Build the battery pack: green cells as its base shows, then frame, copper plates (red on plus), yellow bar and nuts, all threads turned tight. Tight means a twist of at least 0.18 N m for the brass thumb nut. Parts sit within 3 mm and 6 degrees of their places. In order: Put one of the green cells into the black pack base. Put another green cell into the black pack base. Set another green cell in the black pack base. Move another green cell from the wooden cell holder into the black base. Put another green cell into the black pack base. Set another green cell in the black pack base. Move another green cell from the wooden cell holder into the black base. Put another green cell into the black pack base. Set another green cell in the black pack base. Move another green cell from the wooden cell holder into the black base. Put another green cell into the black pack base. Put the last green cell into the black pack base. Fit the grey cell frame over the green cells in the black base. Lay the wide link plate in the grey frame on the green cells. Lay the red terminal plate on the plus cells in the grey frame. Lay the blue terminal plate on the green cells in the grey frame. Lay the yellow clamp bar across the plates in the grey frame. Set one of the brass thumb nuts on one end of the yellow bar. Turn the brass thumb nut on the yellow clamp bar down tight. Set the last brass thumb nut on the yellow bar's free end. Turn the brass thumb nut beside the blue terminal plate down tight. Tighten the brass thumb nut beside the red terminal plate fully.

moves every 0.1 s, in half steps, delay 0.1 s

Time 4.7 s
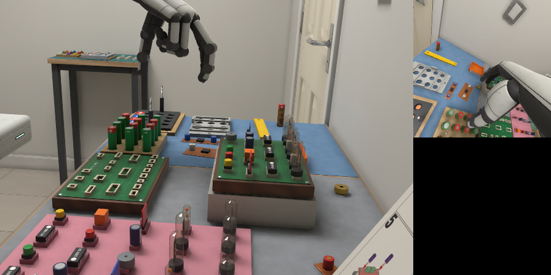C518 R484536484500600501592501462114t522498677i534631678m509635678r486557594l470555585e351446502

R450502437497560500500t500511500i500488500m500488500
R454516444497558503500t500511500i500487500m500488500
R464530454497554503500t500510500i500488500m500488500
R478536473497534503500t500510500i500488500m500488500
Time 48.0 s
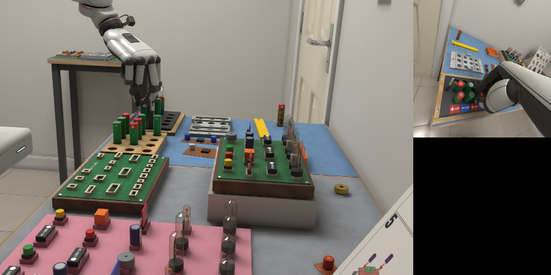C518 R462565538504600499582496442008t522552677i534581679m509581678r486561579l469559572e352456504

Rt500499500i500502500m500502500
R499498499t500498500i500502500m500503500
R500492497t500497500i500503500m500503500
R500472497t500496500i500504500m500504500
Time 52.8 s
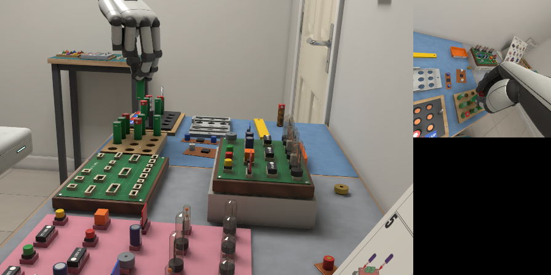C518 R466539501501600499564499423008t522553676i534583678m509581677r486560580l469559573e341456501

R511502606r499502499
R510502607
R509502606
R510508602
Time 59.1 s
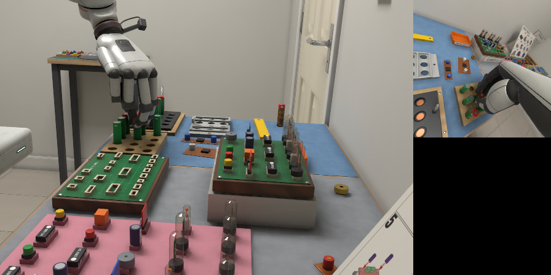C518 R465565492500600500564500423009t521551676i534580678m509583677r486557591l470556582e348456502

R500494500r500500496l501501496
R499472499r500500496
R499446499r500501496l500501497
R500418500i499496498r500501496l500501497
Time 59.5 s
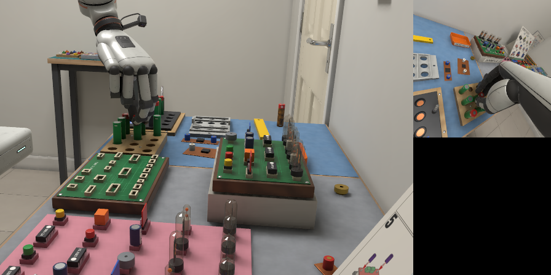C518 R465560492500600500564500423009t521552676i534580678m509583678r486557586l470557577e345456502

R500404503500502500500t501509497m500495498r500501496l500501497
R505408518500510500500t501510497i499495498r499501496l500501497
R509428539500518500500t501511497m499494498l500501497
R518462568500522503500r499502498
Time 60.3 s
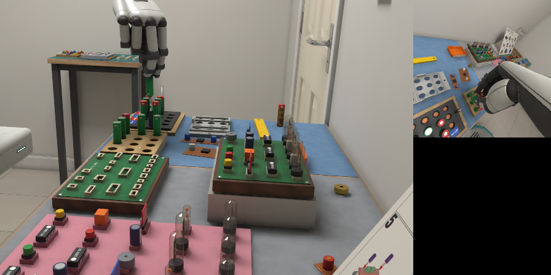C518 R471539514500600499545499411008t522553676i534580678m508583678r485560580l469559573e354456504

R524502601501524501500
R524502601501522501500
R523502600503522500500
R523502600503522500500
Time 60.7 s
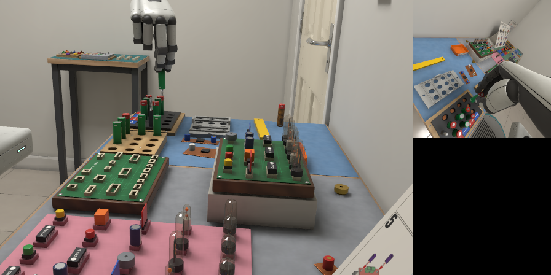C518 R476540536500600499529499404008t522553676i534580678m508583678r486561580l469559572e371459514

R523510594503520500500
R516542563501512501500
R508574532
R500572508
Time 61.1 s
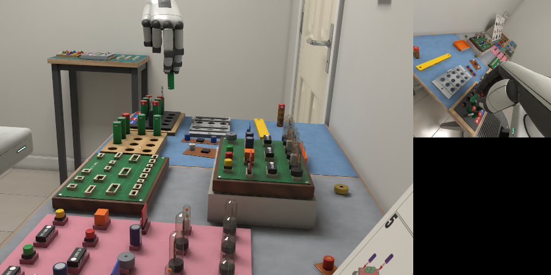C518 R480546553499600499517499401008t522553676i534580678m508583678r486561580l469559572e384467527

R497548500
R499524499503500497500
R499508499
R499500499
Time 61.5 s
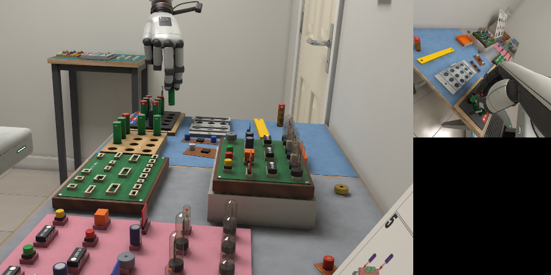C518 R480555554500600500517500401008t522553676i534580678m508583678r486561580l469559572e386468528

R499500499500500500500
hold
Rt500510497m500494497
hold
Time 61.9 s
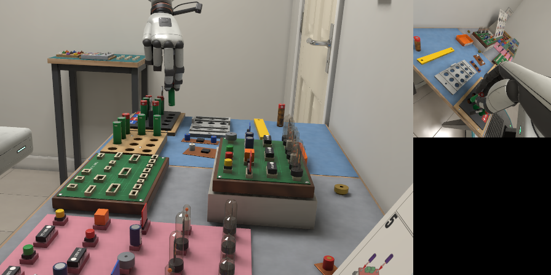C518 R480556554500600500517500401008t522553676i534580678m508583678r486561580l469559572e386469528

hold
R500512500494500503500
R500528500492500506500
R500532500493500504500
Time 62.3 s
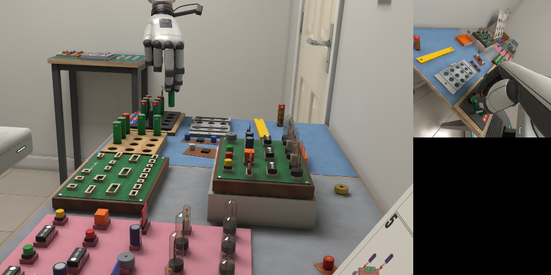C518 R480558554498600497517498401008t521553676i534580677m508583678r486561580l469559572e387469529

R500524497
R499520499
R499520499
R499510499
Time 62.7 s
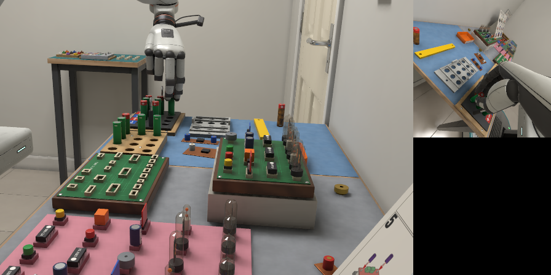C518 R481564554497600495517496402008t521553676i534580677m508583678r486561580l469559572e390472531

R497502497
hold
hold
R499502499t500507498i499497499m500495498
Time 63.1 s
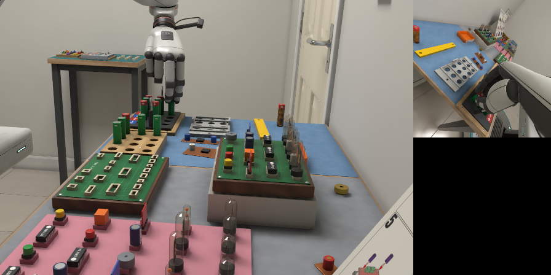C518 R481565554497600495517496402008t521553676i534580677m508583678r486561580l469559572e390472531

R499506499t500502499i500499499m500498499
Rt500499500i500501500m500501500
Rt500499500i500501500m500502500
R499496499t500498500i500502500m500502500
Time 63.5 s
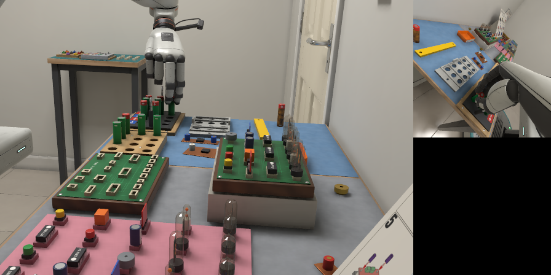C518 R481566554497600495517496402010t521551676i534581677m508584678r486561580l469559572e390472532

R499490499t500498500i500503500m500502500
R497466497t500498500i500503500m500502500
R497442494t500498500i500504500m500503500r500499501l500499501
R491430475501500499500t500496500i500505500r500496504l501498505
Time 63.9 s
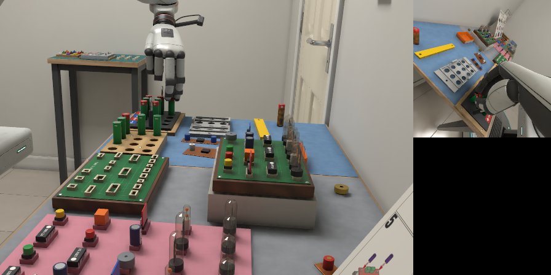C518 R480559554497600495517496402016t521548676i534585677m508587678r486561580l469559572e389471530

R485436449t500496500r500496506l500498504
R478460420503500500500r500498508l501498508
R473486404503500500500
R469498394501500499500r500500504l501500504
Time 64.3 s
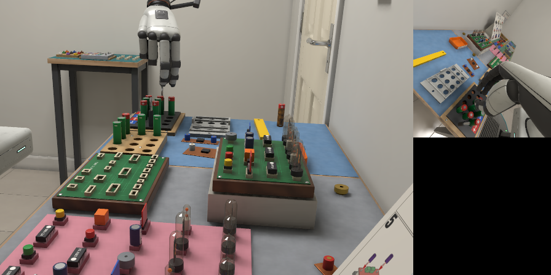C518 R476551538498600498517498402022t521545676i534589677m508588678r486557589l469556581e380464520

R469498394501500499500r500500503l501500503
R470498396501500499500r500500503
R470500393500500497500r500500503
R469510397500500497500r500500502l500500501
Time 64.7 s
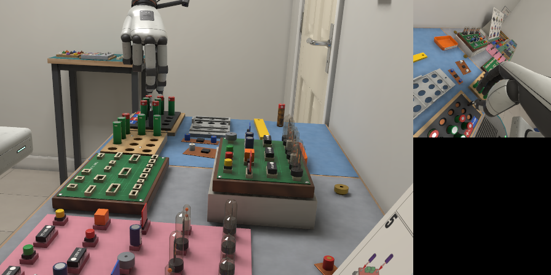C518 R470551516500600500518500402023t521545676i534589677m508589678r486557592l470556584e367458510

R473522410
R484532439
R493534470
R497524492
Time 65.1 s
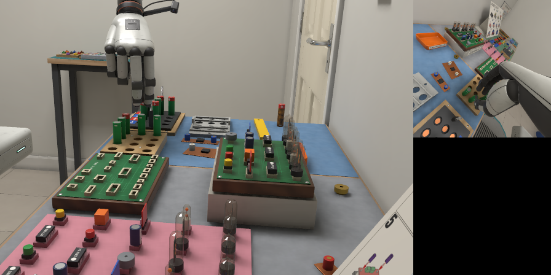C518 R467556503500600501518501402023t521545676i534589677m508589678r486557593l470556584e362457506

R497512497
hold
hold
hold
R501510499
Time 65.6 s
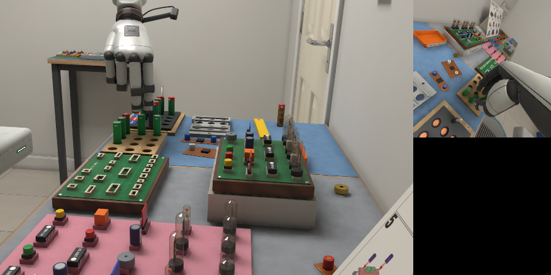C518 R466558502500600499518499402023t521545676i534589677m508589678r486557593l470556584e363457506

R501524499t500501500i500499500m501498500
R500528500t500503500i500497500m501496500
R499526499m500495500
R499520499t500503500i500497500m500495500
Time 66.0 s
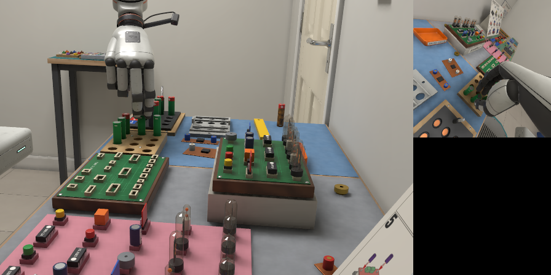C518 R467562502500600499517499402020t521546676i534588677m509587678r486557593l470556584e365457507

R499512499t500503500i500497500m500495500
Ri500497500m500495500
R499500499t500503501i500497501m499500500
Rt500498501i500496501m500501500
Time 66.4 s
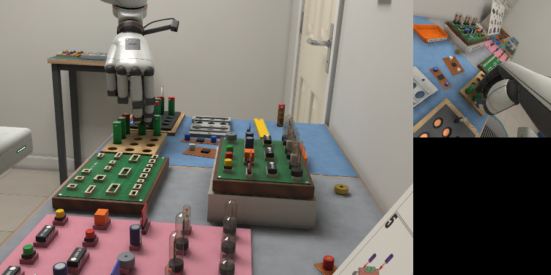C518 R467566502500600499518499402012t521549676i534583678m509581678r486557593l470556584e366458507

Rt500498500i500495500
Rt500502499i499498499m500499499
Rt501508498i499498499m500497499r500500499l501500499
R499494499t501509498r500500496l501500496
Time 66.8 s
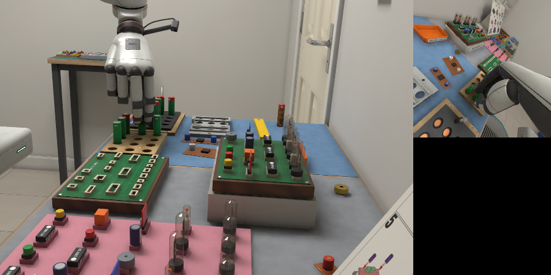C518 R467566502500600499517499402011t521548677i534580678m509581678r486557593l470556584e366458507

R499470499i499497499m500497499
R499440499t500508498i499495498m500496498r500500496l501501496
R500412500500496500500t500509498r500500496l501501496
R500400503501490501500i499495498m499495498r500501496
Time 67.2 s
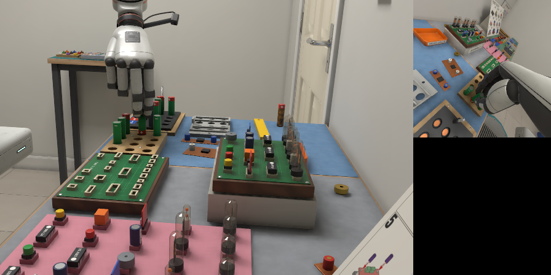C518 R467559502500600499517499402009t521550676i533580678m509581678r486557589l470556580e363457506

R506408523501482501500t501511497i499495498r500501496l500501497
R512430548500474500500t501512496i499494498m499494497r500501496l500501497
R522464577500470500500r500501496l500501497
R527488596500470500500r499501497l500501497
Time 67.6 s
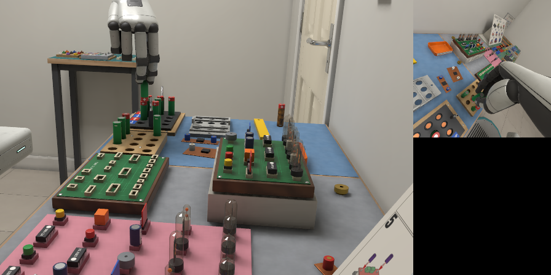C518 R469540509500600500533500406008t521551676i534580678m508580677r486558583l470558575e358456506

R530502604500472500500r499501498
R530502607501470499500t501511497m500495498r499502498l500501498
R530500604503470500500
R528506597503472500500
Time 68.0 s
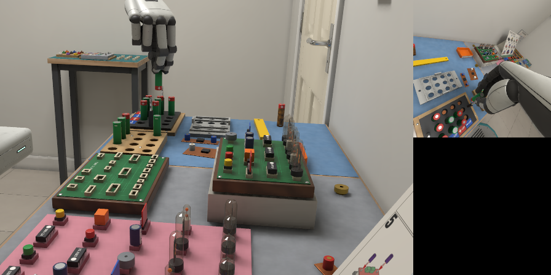C518 R475539532500600499553499415008t521551676i534580678m508580677r486559580l469559573e364458511

R521540573503478500500r500502499
R510570538504486499500
R503572514
R500552503
